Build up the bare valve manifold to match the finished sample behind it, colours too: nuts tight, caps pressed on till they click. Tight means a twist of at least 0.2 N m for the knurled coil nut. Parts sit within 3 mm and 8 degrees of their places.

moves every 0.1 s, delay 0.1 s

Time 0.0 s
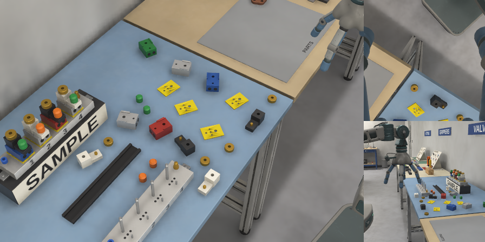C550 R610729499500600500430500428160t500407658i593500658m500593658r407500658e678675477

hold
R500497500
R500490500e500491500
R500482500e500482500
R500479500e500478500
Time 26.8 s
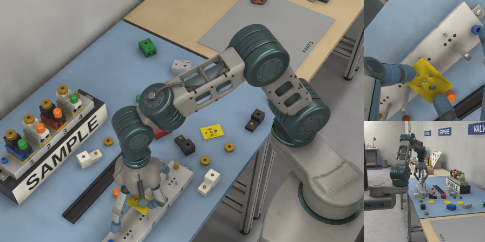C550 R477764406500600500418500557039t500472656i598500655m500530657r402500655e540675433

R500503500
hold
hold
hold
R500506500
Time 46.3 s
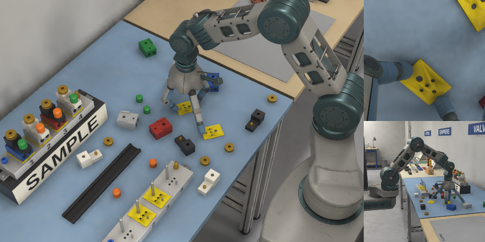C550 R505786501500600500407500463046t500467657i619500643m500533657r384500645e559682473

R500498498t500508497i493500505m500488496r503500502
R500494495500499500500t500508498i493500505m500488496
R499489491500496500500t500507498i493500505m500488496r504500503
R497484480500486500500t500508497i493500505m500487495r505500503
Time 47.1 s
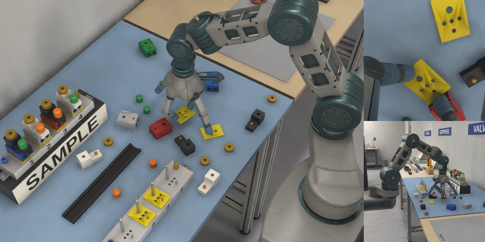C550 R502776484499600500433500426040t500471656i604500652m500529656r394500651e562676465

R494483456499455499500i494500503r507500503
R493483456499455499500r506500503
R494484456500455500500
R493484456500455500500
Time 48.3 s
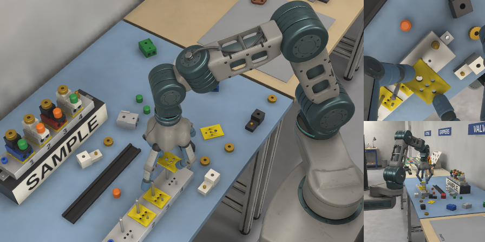C550 R494759431500600500582501443040t500471656i598500655m500529656r402500655e561671446

R500503501499500500500
R500502501
hold
hold
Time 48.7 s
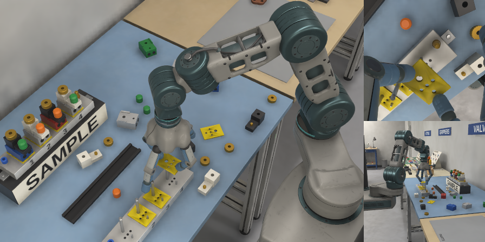C550 R494760431500600500583500444040t500471656i598500655m500529656r402500655e561671446

hold
R500502500
R500504499
R500504499
R500504500
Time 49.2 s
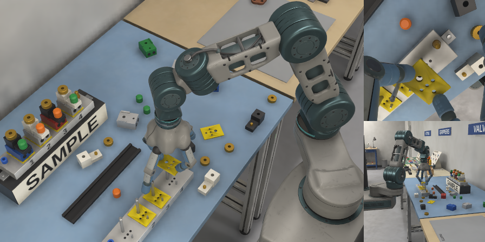C550 R494761431500600500582500443040t500471656i598500655m500529656r402500655e560671446

R501504500
R500504500
R500504500
R500504500
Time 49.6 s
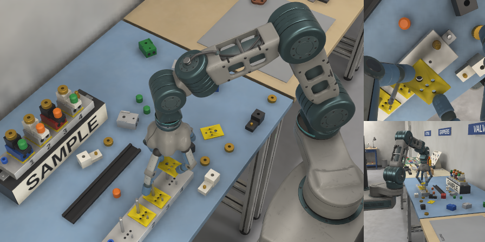C550 R494763430500600500582500443040t500471656i598500655m500529656r402500655e560671446

R500504500
R500504500
hold
hold
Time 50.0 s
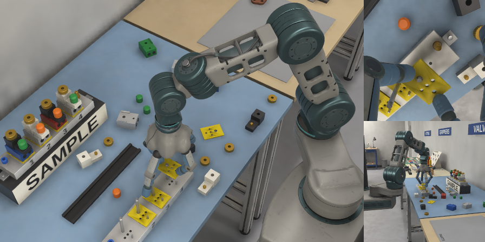C550 R494765430500600500582500443040t500471656i598500655m500529656r402500655e559672446

R500500500
hold
R500501500
R500506500
R500512500
R500517500
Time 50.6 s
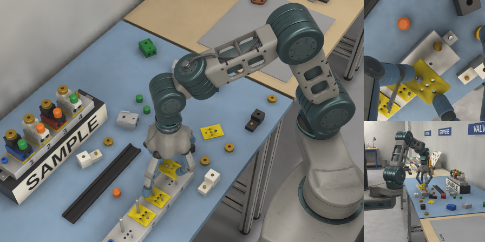C550 R494766430500600500582500443040t500471656i598500655m500529656r402500655e559672446

R500519500
R500519500
R500517500
R500514500
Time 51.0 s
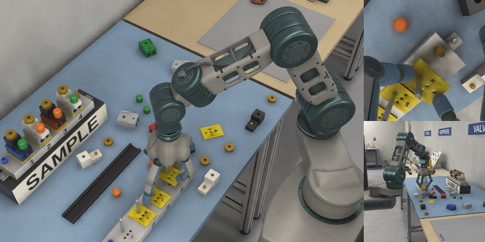C550 R494774430500600500582500443040t500471656i598500655m500529656r402500655e556674445

R500510500
R501508500
R500506500
R500503500
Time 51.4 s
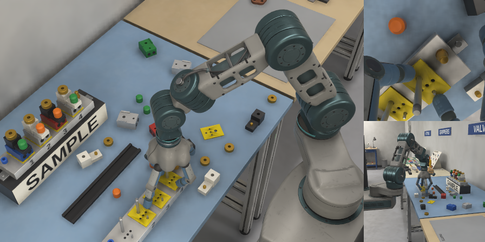C550 R494779430500600500582500443040t500471656i598500655m500529656r402500655e554675445

Rt500511496i499500500r501500500
R501497500t500506498i506500497m500489495r494500497
R502494499t500497500i518500490m500500499r482500490
R502495499t500491501i519500488m500509501r481500488
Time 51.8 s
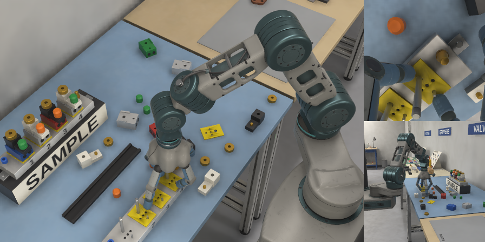C550 R494779430500600500582500443040t500471656i599500655m500529656r401500655e554675445

Rt500490502i517500488m500511502r483500488
hold
Rt500498501i507500494m500504501r493500494
R500498501i505500495r495500495
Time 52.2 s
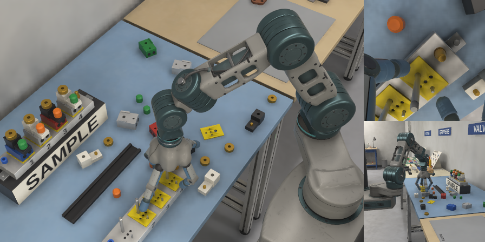C550 R495778430500600500582500443058t500461658i619500643m500538657r381500643e555675445

R503485504500501500500
R506473510500505500500i502500498r498500498
R513473521500520500500
R518480530500536499500t500497500m500503500
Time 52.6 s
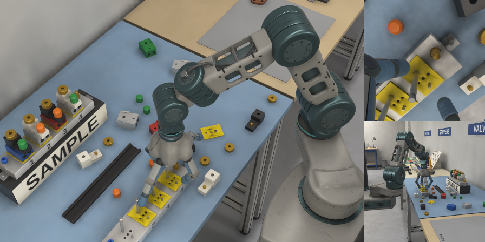C550 R496772432499600500581500441058t500461658i624500638m500539658r377500638e558672446

R520488534500544499500
R520493532500545500500
R518495530500544500500e522500508
R517496529500544499500
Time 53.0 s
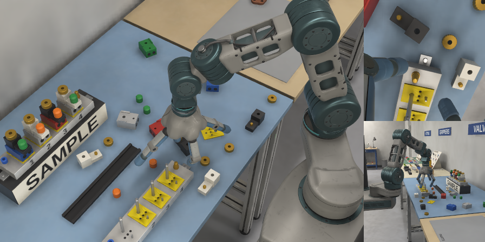C550 R504766445499600500534500406064t500459658i624500638m500541658r376500638e569669451

R518496529500544499500
R517496528500544500500
R518496529500544500500
R518496530500544500500
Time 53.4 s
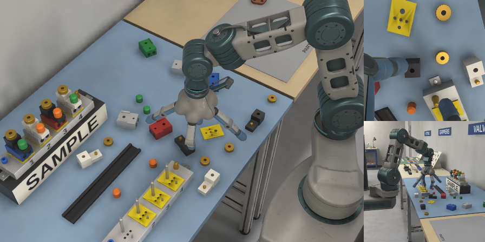C550 R512764458500600500469500405064t500458658i624500638m500541658r376500638e578669454

R518499531500544499500
R519503531500543499500
R517516528500539500500
R513529522500532500500
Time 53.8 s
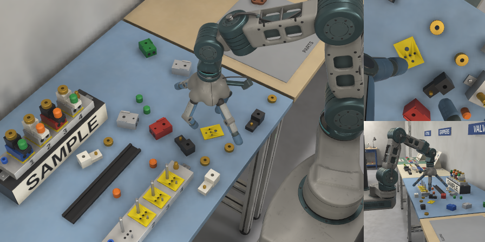C550 R521764472500600500413500450064t500458658i624500638m500542658r376500638e584668457

R507534512500519500500
R503531504
R501519500
hold
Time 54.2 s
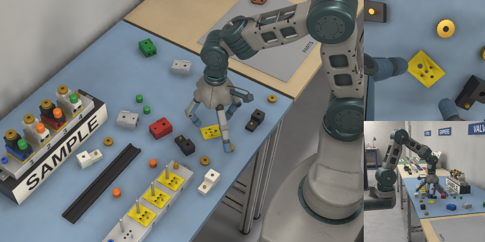C550 R524777477500600500404500472064t500458658i624500638m500542658r376500638e580670459

hold
hold
R500507500
R500515499
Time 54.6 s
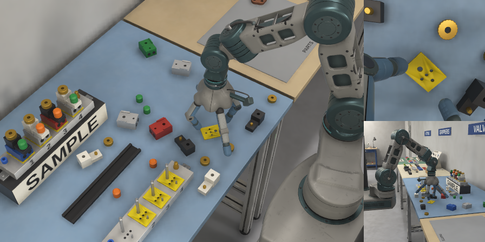C550 R523778477500600500404500472064t500458658i624500638m500542658r376500638e579671460

R500518499
R500516500e493507503
R500512500e495506502
R500507500e497503501
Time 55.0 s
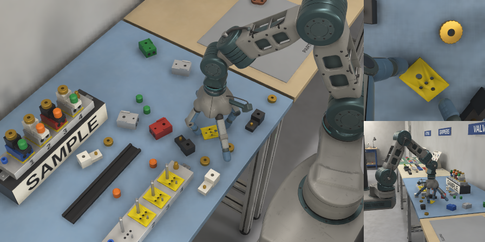C550 R524785476500600500404500472064t500458658i624500638m500542658r376500638e576673460

R500504500e498501501
Re499501501
Rt500512500m500488500
hold
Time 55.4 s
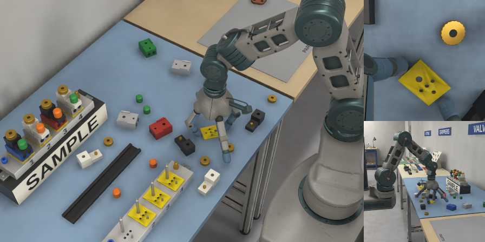C550 R524786477500600500404500472064t500458658i624500638m500541657r376500638e575673461

R500504500500500500500t500513500m500488500
Rt500501499m500498499
Rt500503498i496500503m500494497r504500503
Ri494500505r506500505
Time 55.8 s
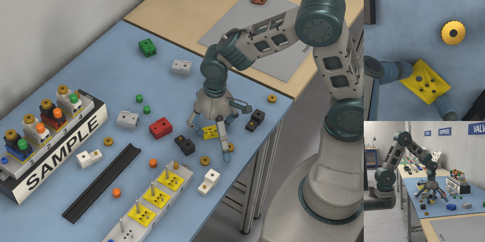C550 R524786477500600500404500472049t500466658i624500638m500534658r376500638e575673460

Rt500508498i494500505m500490497r506500505
Rm500490498
Rt500508498i496500504m500489497r504500504
Rt500508498i495500504m500488497r505500504
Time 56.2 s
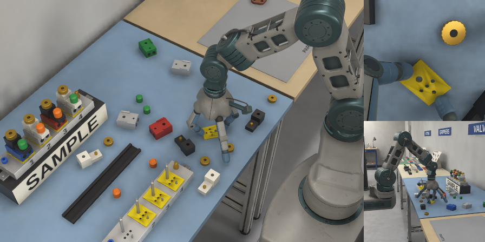C550 R524786477500600500404500472046t500468657i618500643m500532657r382500643e575673460

Rt500509497i493500505m500488496r507500505
R500501499i496500503m500487496r504500503
R499498498t500507498i495500503m500488496r505500503
R498492493t500508497i495500503m500487495r505500503
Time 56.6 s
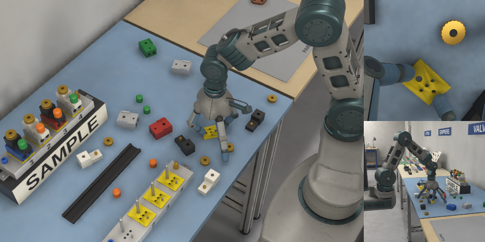C550 R524786477500600500404500472040t500470656i612500648m500529656r388500648e575673460

R496485486
R492479475500499500500t500510497i494500504m500485494r506500504
R488476461500496500500t500511496i494500504m500483493r506500504
R485474451500485500500i494500504m500482493r507500504
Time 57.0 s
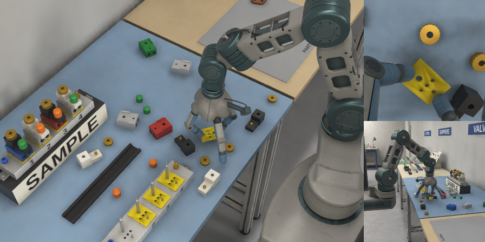C550 R521779468500600500404500471040t500471656i606500651m500529656r394500651e577671458

R485475448500470500500
R485476449500459499500
R485477450499455499500t500512495m500481491r503500501
R484479452499453499500
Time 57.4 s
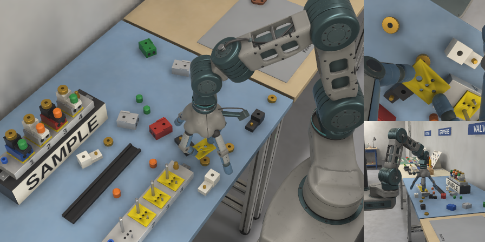C550 R514768447500600501428500431039t500471656i602500654m500529657r399500654e578668452

R484481455500453500500r503500501
R481483457500453500500
R476487458499453500500
R469492461499453500500e468508485
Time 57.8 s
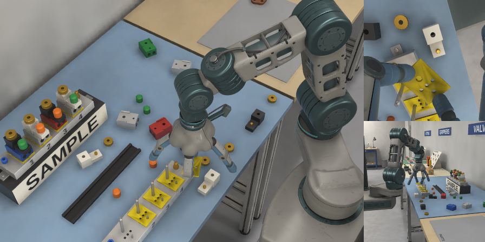C550 R507760427500600500491500400039t500471656i601500655m500529657r402500656e572667448

R463497464500453500500e463511482
R460500465500454500500e458512480
R456500463500455500500e457513478
R455500462500461501500
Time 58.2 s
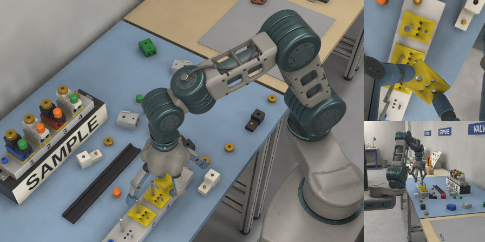C550 R490759411501600500557500418039t500471656i601500655m500529657r403500656e556671440

R455500462500473501500
R458501465500485501500
R465501471500494501500
R477501481
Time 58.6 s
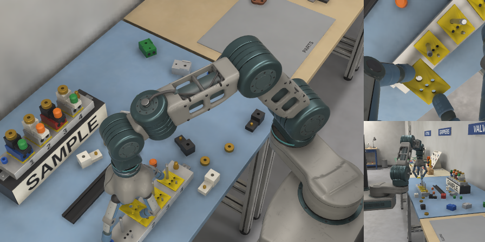C550 R472759396501600500582499443039t500471656i601500655m500529657r403500656e536678429

R489503492
R497504499
hold
R501501500
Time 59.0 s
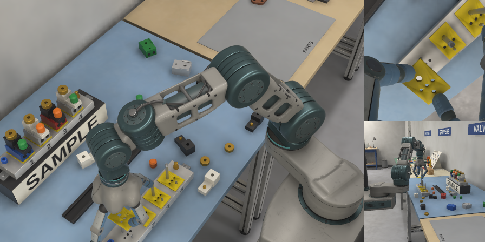C550 R468760393500600500582500443039t500471656i601500655m500529657r403500656e530681425

hold
hold
hold
R500502500
R500504500
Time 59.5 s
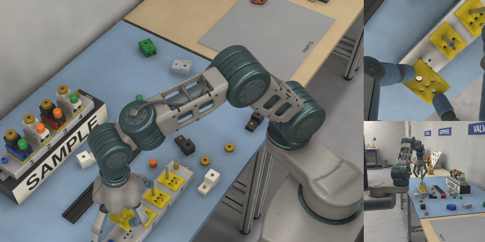C550 R468760392500600500582500443039t500471656i601500655m500529657r403500656e531681425

R500505500
R500504500
R500504500
R500504501
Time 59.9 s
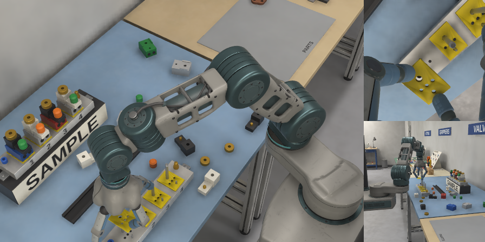C550 R468762392500600500582500443039t500471656i601500655m500529657r403500656e530681425

R500504501
R500504500
R500504500
R500504500
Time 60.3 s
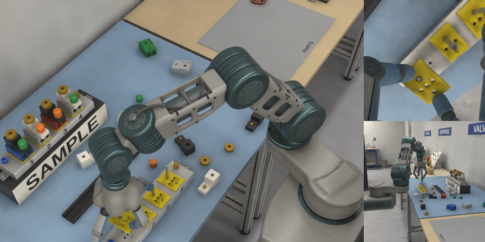C550 R468764393500600500582500443039t500471656i601500655m500529657r403500656e530682425

hold
hold
hold
R500506500
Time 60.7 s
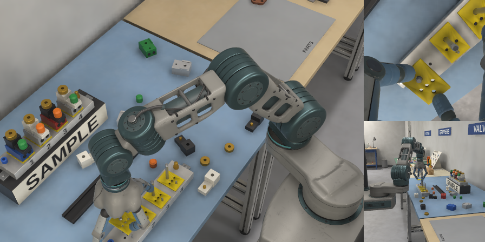C550 R468765392500600500582500443039t500471656i601500655m500529657r403500656e530682425

R500513500
R500518500
R500519500
R500518500
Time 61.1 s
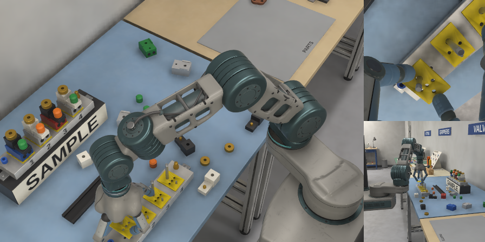C550 R468770392500600500582500443039t500471656i601500655m500529657r403500656e529683424

R500517500
R501514500
R501511500
R500508500e501506501
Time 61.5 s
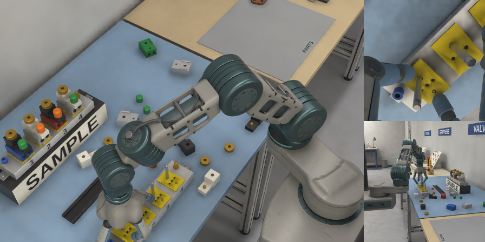C550 R468777392500600500582500443039t500471656i601500655m500529657r403500656e527686423

R500506500
R500503501
R500501500i501500499m500482492
R501498500t500507497i506500496m500488495r493500497
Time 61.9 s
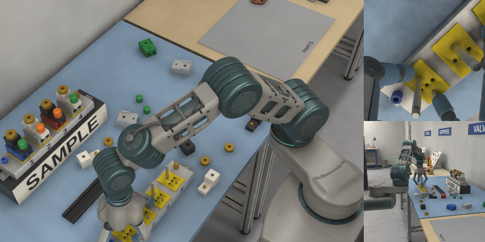C550 R468779392500600500582500443039t500471656i601500655m500529656r403500656e527687423

R502495499t500498500i512500492m500500499r482500490
Rt500491501i514500491m500509501r479500487
R501498499t500491501i514500490m500511501r483500488
Ri513500490r488500491
